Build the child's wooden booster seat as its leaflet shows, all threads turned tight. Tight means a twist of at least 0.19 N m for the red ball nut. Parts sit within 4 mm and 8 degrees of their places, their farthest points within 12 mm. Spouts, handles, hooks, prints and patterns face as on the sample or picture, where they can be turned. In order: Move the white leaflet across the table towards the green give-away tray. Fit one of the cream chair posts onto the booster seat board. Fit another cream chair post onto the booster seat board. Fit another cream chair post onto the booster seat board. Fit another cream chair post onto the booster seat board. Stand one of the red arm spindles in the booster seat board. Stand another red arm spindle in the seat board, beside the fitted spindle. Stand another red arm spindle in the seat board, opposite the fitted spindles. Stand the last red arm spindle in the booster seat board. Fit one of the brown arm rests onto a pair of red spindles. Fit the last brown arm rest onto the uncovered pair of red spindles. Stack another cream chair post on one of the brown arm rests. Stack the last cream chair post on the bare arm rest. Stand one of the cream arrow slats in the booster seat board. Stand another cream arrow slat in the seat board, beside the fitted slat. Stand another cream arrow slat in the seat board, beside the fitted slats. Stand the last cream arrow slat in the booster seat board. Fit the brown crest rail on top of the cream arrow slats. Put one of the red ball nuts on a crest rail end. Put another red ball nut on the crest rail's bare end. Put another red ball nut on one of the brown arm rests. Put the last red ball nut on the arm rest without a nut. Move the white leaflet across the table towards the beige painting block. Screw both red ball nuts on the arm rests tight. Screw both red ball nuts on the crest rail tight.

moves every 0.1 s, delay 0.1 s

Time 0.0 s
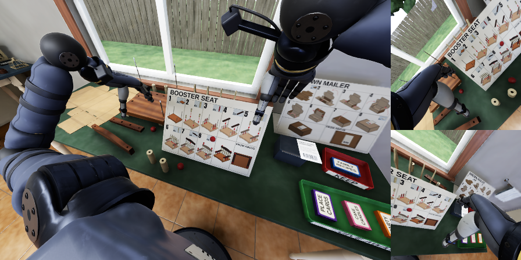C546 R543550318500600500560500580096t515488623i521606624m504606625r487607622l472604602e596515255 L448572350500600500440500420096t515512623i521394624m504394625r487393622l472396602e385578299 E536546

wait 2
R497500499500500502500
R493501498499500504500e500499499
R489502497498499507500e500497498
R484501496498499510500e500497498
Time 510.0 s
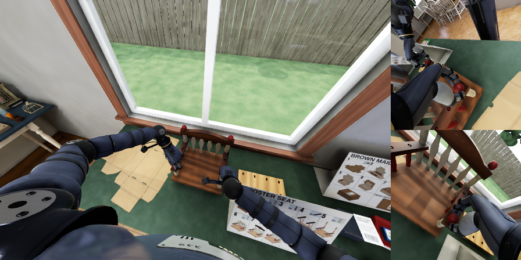C549 R535676315500600501519499598026t512526625i525565625m506567625r490542556l478542551e592624238 L470676335500600500431500572025t521474624i524434625m505435625r490457556l478458551e404595306 E514549

Rt500497500i500503500m500504500
Rm500501500 Li500499500
Rt501499500i500502500r500499502l501498503 Lt498501500m500499500r500501502l500501503
Rt502500500i499502500r500499506l500499503 Lt496501500m501499500r500502506
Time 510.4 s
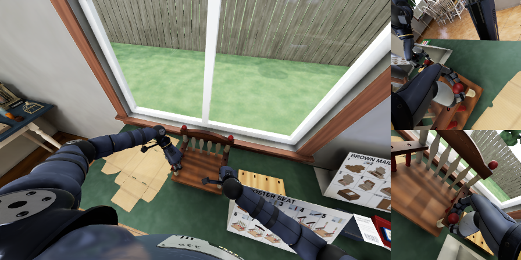C549 R535676315500600501520499598031t513523625i525568625m506570625r490541556l478542551e592624238 L470676335500600500431500572029t521476624i524431625m505432625r490457556l478458551e404595306 E514549

Rl500499504 Lt495501500i500499500m501499500r500502504l501502506
Rt502503500i499499500m500499500r500499505l500499504 Lt496499500i500499500m501500500r500502508l501502507
Rr500500503 Lt498492498i499503499m500503499r500501505l501501504
Rt501502500l500500503 Lt499498500i500501500m501500500r500500505l500500503
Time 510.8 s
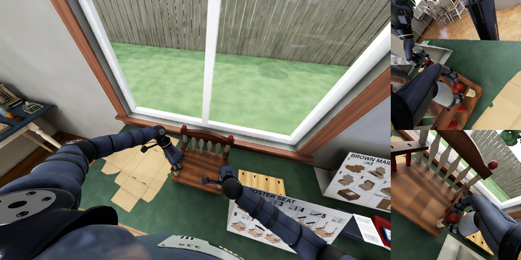C549 R535676315500600501520500598029t515525625i524569625m506569625r490540563l478540556e592624238 L470676335500600500431500572028t516475624i524431625m506432625r490460564l479461559e404596306 E514549

Rr500500502 Lt500490498i499505499m500505499r500499500l500500499
Rt500505500i500495500m500495500r500500503l501499503 Lt501479494i499509498m500509497r500500497l500500498
Rr500500502l501499502 Lt502471489i499513496m499513495r500500497
Rt500503500i500497500m500498500 Lm499513495r500500497l501499497
Rt502519494i499493497m500493496r500500498l500500499 Lt503468487i498515496m499515494r500500497
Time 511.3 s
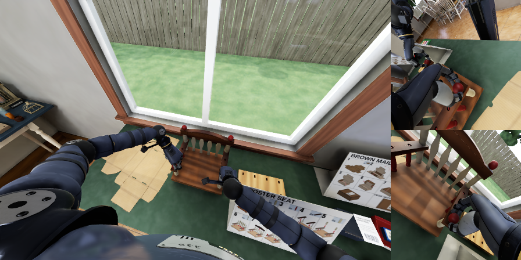C549 R535676315500600500520500598025t515526625i524566626m506566626r490540566l479539560e593624237 L470676335500600501431500572023t516471624i523434624m506434624r490460563l478461557e404595306 E514549

Rt504532487i498487495m500487494r500500497l501500497 Lt503465485i498517495m500517493l501499498
Rt504532487i498487495 Lt504462482i497519494m500518492r500500497l500500498
R501499501500502500500t503532487i498485495m499485494r500500497l501501497 L501500499500502500500l500500498
R501499501500507500500r500500497 L501500499500508500500t503464483i497517494m500516493r500499497l500500498
